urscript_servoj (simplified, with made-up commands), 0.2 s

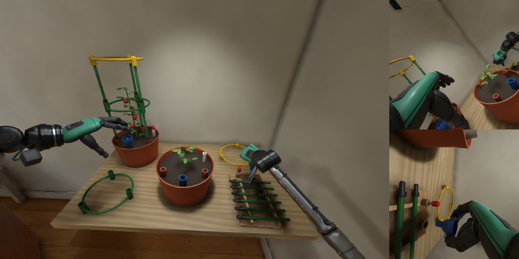R joints 35 32 -21 95 6 -61 -21, 655 -325 125, 36 -62 -69, 86 51 0, 41, tips 15 18 124, 24 73 125, 6 74 125, -10 40 63, -21 39 57. L joints 35 42 0 102 89 -61 -35, 587 229 307, 41 -45 -79, -54 59 -61, 96, tips 15 9 124, 21 -102 125, 4 -103 125, -12 -103 122, -27 -98 105. Torso joints 201. Base. Head -4 19. Camera 174 -7 575, 87 -7 -49, -7 -100 1
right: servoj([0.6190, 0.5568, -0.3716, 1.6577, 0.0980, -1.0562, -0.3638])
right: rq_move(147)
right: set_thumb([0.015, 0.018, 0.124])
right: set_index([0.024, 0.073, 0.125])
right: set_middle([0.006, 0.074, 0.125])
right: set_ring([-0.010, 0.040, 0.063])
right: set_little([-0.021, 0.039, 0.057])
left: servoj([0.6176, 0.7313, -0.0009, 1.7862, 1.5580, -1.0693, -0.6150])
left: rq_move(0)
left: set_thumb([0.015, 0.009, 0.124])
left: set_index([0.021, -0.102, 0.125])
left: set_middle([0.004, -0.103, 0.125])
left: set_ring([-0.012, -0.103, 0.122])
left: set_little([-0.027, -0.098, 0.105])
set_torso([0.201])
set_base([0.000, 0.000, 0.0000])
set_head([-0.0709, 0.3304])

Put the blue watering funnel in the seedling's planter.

right: servoj([0.6099, 0.5698, -0.3897, 1.8049, 0.1569, -1.1418, -0.4042])
right: rq_move(187)
right: set_thumb([0.016, 0.030, 0.123])
right: set_index([0.023, 0.067, 0.124])
right: set_middle([0.006, 0.067, 0.124])
right: set_ring([-0.010, 0.040, 0.061])
right: set_little([-0.020, 0.039, 0.055])
left: set_middle([0.004, -0.102, 0.126])
left: set_ring([-0.013, -0.103, 0.122])
left: set_little([-0.028, -0.101, 0.104])
set_head([-0.0716, 0.3320])
